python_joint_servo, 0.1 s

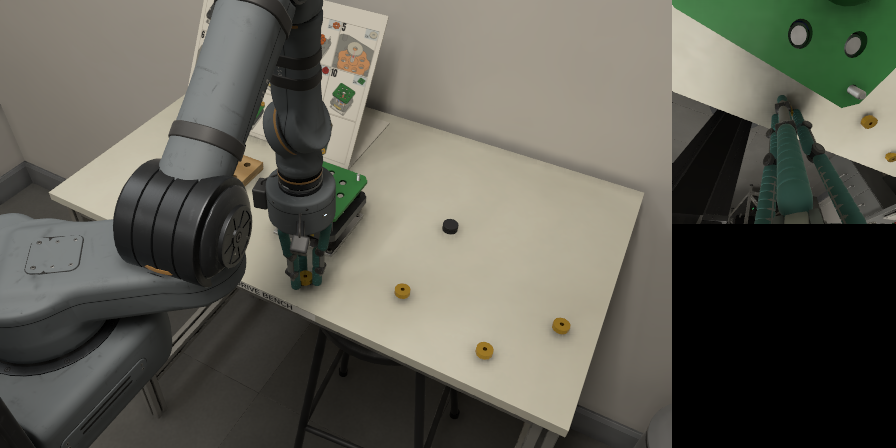R joints 51 -59 46 134 2 0 -66, 424 -81 17, 0 0 -100, 96 -29 0, 24. Torso joints 844. Base. Camera -147 -461 781, 63 36 -69, 49 -87 0
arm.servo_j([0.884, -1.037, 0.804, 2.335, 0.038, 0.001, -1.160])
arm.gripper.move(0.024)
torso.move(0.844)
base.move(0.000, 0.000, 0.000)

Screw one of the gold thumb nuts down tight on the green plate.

arm.servo_j([0.907, -1.066, 0.748, 2.338, -0.008, 0.060, -1.146])
arm.gripper.move(0.019)
torso.move(0.841)
